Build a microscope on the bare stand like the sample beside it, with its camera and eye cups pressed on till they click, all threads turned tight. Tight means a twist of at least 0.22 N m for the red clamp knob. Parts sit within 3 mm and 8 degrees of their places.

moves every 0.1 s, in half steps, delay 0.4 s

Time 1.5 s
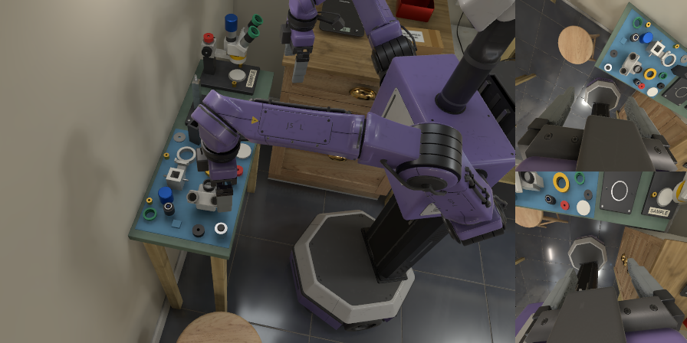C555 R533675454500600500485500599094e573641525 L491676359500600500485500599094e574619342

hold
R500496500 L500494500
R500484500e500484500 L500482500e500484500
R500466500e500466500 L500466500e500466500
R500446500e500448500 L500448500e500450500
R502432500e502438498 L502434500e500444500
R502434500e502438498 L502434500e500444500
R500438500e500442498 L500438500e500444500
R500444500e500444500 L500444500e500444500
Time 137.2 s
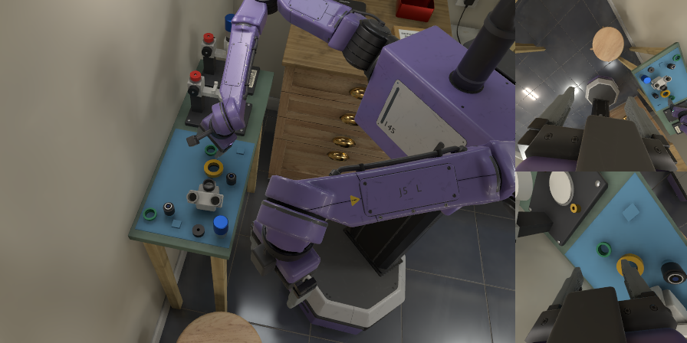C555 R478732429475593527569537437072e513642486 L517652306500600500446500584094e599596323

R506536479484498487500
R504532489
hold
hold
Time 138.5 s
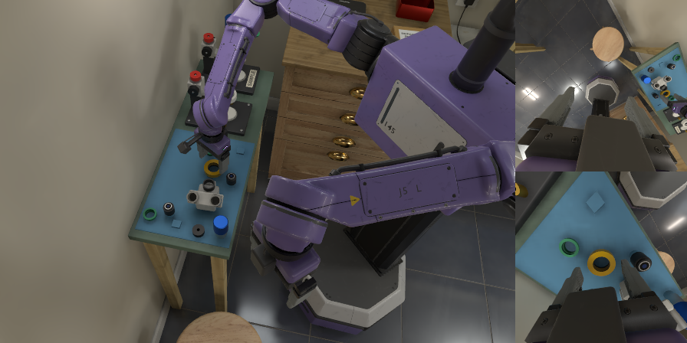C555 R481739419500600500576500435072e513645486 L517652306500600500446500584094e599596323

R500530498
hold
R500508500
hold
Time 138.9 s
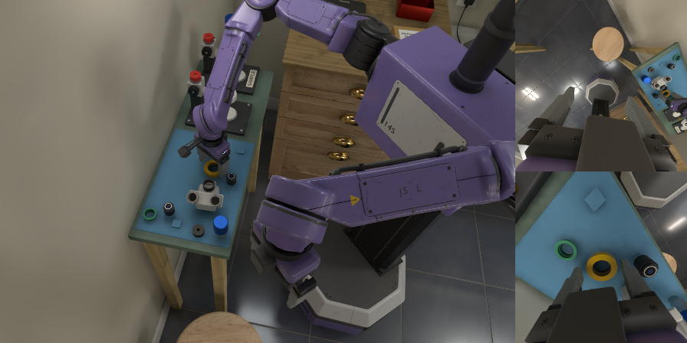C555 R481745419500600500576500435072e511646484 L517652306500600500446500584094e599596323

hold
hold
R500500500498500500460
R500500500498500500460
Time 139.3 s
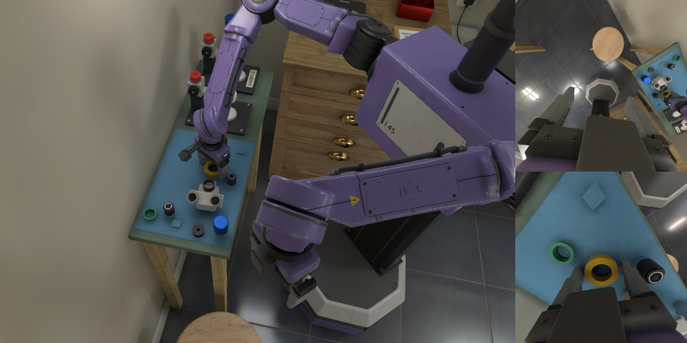C555 R481748419500600500576500435072e510647482 L517652306500600500446500584094e599596323

R502500500500500500460
R502500500500500500490
R500500500500500500490
R500500500500500500490
hold
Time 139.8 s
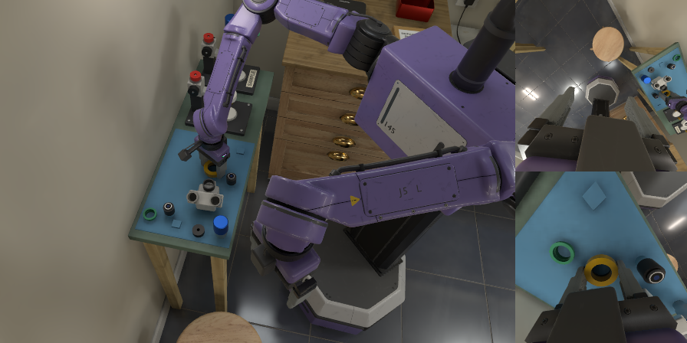C555 R481748419500600500576500435057e511647483 L517652306500600500446500584094e599596323

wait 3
R500480500e506500511
R502458502e511496518
R506430511500504500500e525490541
R513414527500508500500
R524412554500518500500
R536416580500524498500
R540426599500530498500
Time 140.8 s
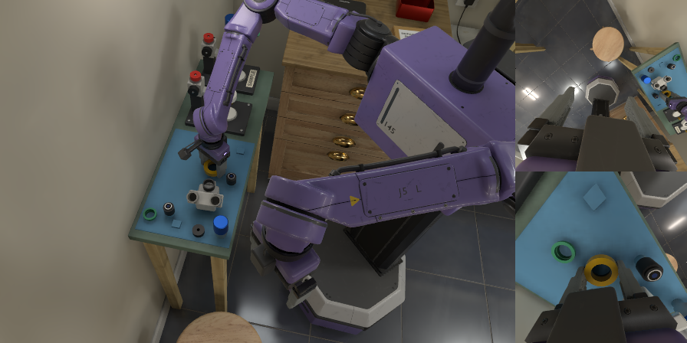C555 R481745419500600500576500435057e511647484 L517652306500600500446500584094e599596323

R540432610500532498500
R531438616502534498500
R522446620502534498500e615570569
R512454627502534498500 L500500498
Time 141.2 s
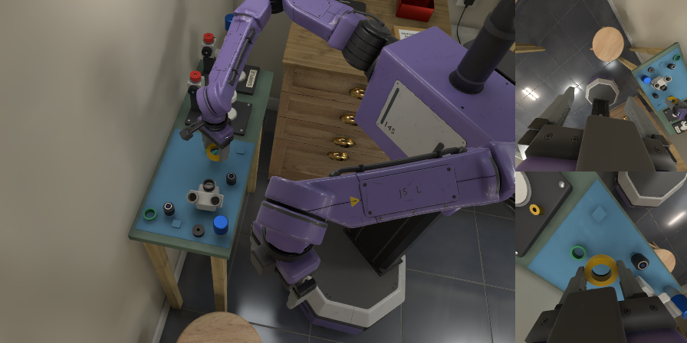C555 R483732426500600499571500429057e520646496 L517652305500600500446500584094e599596323

R506460629502534498500
R500466626502532498500
R500472616502528498500
R499478600502524498500
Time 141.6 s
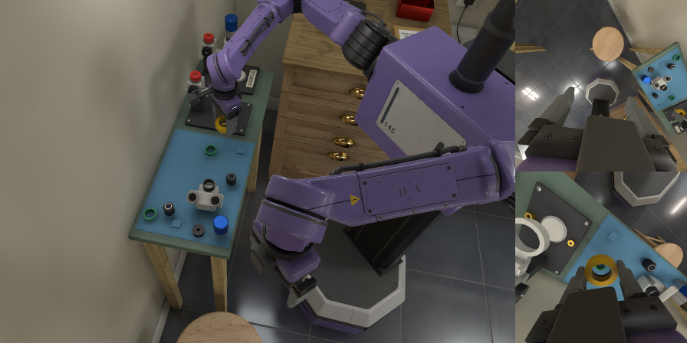C555 R489721444500600499557499418057e538658511 L517652306500600500446500584094e599596323

R499486581502520500500
R498500555502514500500
R498512530
R500514512
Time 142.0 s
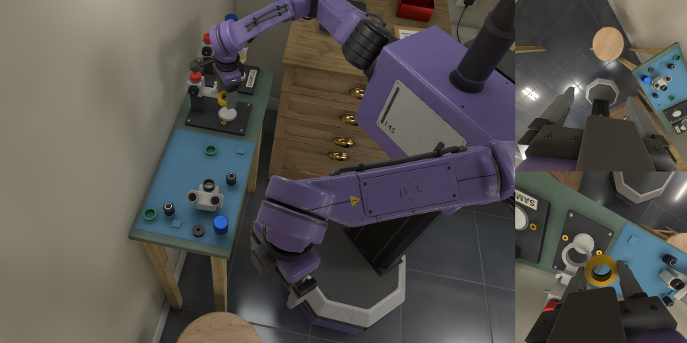C555 R489715463500600499542499409057e553665517 L517652306500600500446500584094e599596323

hold
hold
hold
hold
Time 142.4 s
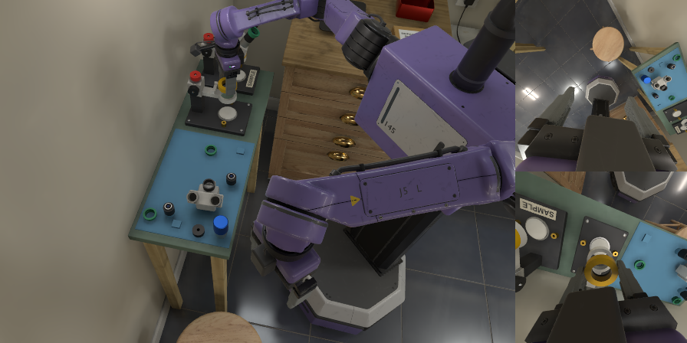C555 R489714474500600500533500406057e559667518 L517652306500600500446500584094e599596323

R500500500
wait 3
R500506498
R502512498
R502520498
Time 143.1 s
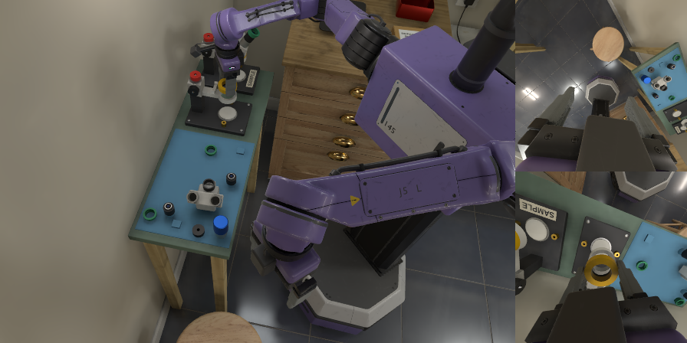C555 R489716474500600500533500406057e560667518 L517652306500600500446500584094e599596323

R500524498
R500524500
R500522500
R500518500
R500514502
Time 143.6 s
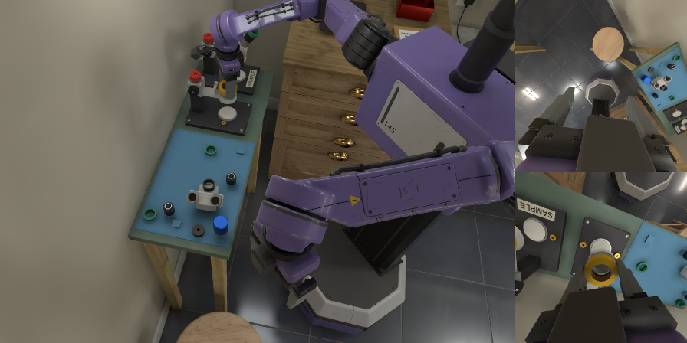C555 R489718474500600500533500406057e560668518 L517652306500600500446500584094e599596323

R502510500
hold
hold
hold
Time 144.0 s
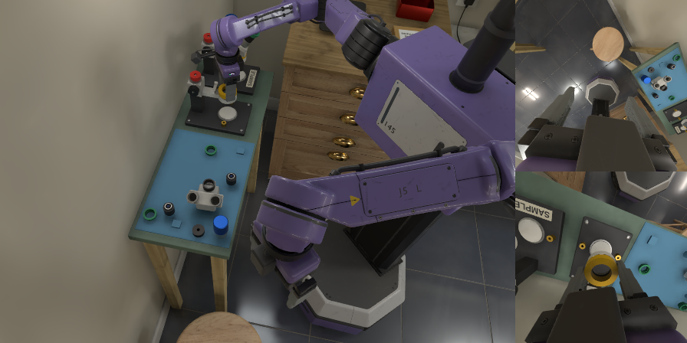C555 R489721474500600500533500406057e560668518 L517652306500600500446500584094e599596323

R500500500
hold
hold
hold
R500500500500500500510
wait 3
R500498500
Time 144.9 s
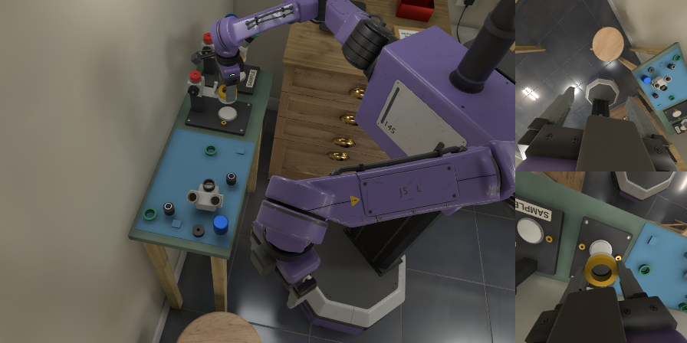C555 R489722474500600500533500406057e560669518 L517652305500600500446500584094e599596323

R500484500
R500464498
R498454487500508500500
R497454475500516500500
R496470458500530500500
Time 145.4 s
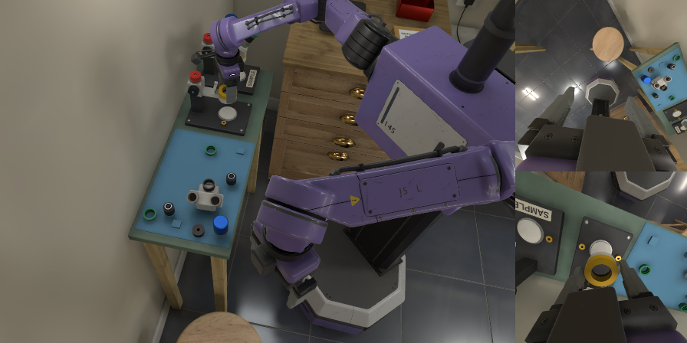C555 R489722474500600500533500406067e560669518 L517652306500600500446500584094e599596323

R494486446500540500500
R492498435500546500500
R492504433500550500504
R493506431500550500500
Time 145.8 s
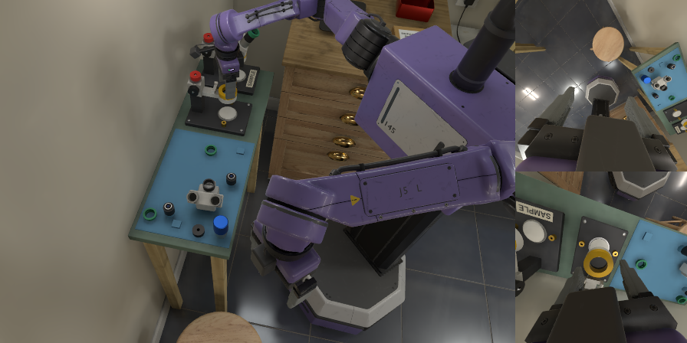C555 R488715472500600500528500404067e559667518 L517652306500600500446500584094e599596323

R493508431500550500500
R493508431500550500500
R493508431500550500500
R493506431498552500500
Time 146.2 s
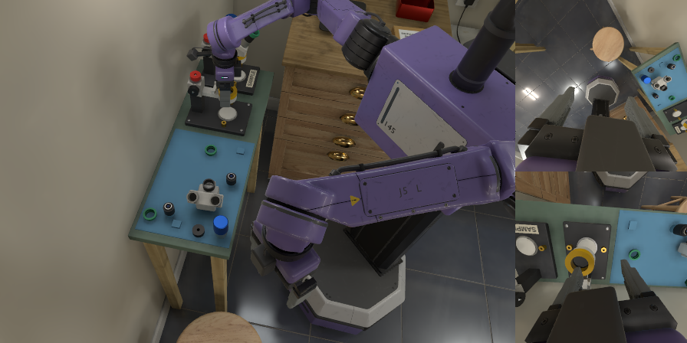C555 R487714462500600500503500400071e552662517 L517652306500600500446500584094e599595323

R493506431498552500500
R493506431498550500500
R493506431500550500500
R493506431500550500500
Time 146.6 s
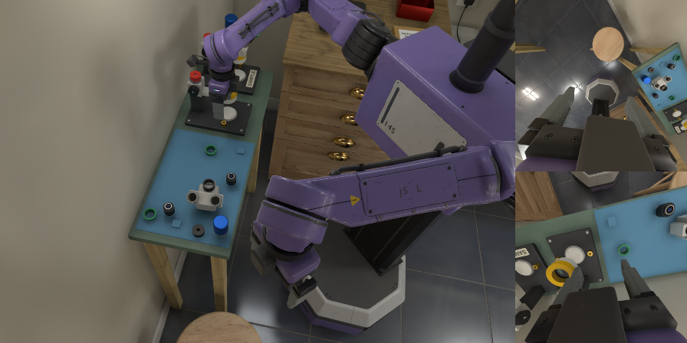C555 R486716451500600501475501403071e543657514 L517652306500600500446500584094e599595323

R493506429500550500500
R493506429500550500500
R493506431500550502500
R493506431500552502500
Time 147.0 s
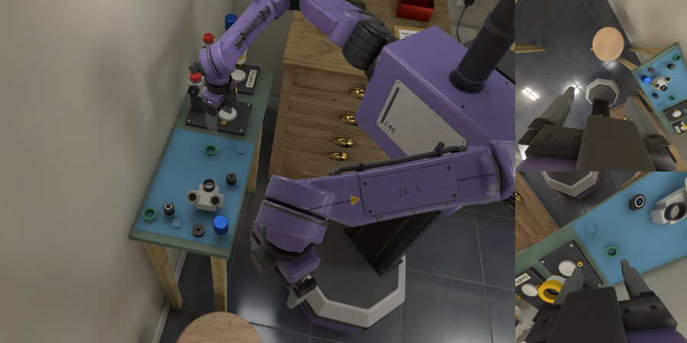C555 R485717440500600500449500414071e534653509 L517652306500600500446500584094e599595323

R493506431500550502500
R493508431500550500500
R493508431500550500500
R491508431498550500500
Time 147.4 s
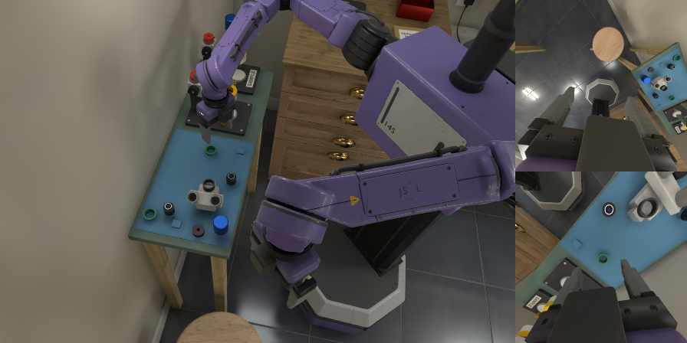C555 R484718429500600500427501431071e525649502 L517652305500600500446500584094e599595323

R491506431498552500500
R493506431498550500500
R493506431500550500500
R493506431500550502500
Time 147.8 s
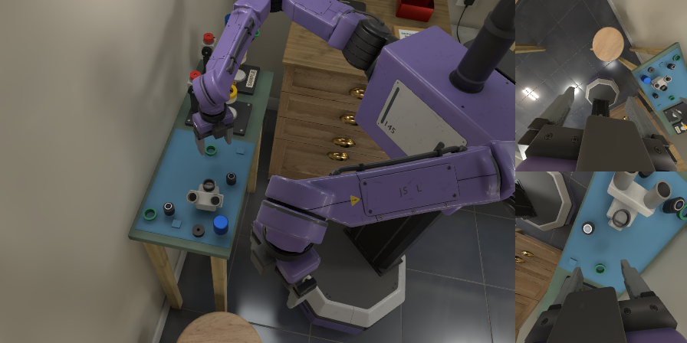C555 R482719418500600501411501455071e517644493 L517652305500600500446500584094e599595323

R493506431500550502500
R492510435500548500500e476492436
R493514440500546500500e479500441
R496524456500534500500e484506454
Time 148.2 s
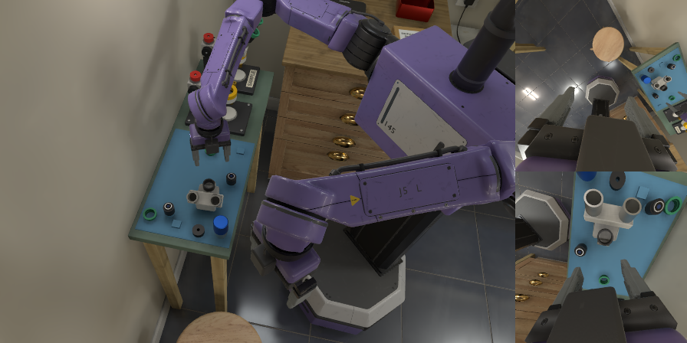C555 R481720407501600500402501481071e511641482 L517652306500600500446500584094e599595323

R497534473
R500530488
hold
R500508498
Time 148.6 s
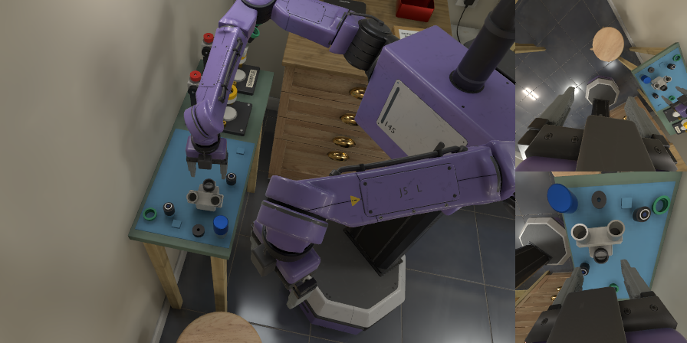C555 R480722396501600501400501508071e507639472 L517652305500600500446500584094e599595323

hold
hold
hold
hold
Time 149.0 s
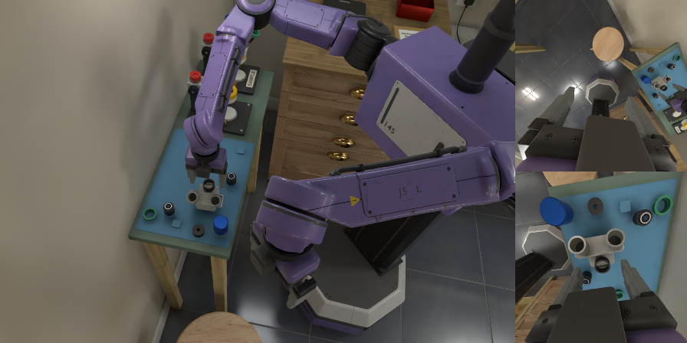C555 R480726394500600500401500514071e505640467 L517652305500600500446500584094e599596323

R500512502
R500524502
R500542502
R500554500
R500560500
R500560500498500502500
